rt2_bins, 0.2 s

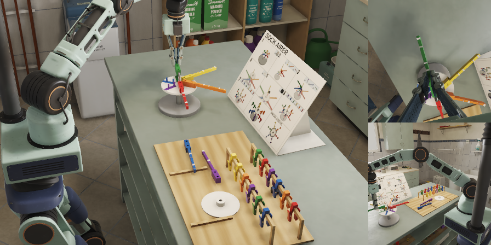R 527 411 1010, 0 0 -100, 99 -12 0, 7. Base. Camera 29 -1404 1980, 23 80 -55, 96 -28 0

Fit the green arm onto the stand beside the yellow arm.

0 127 128 126 128 128 128 255 128 128 128
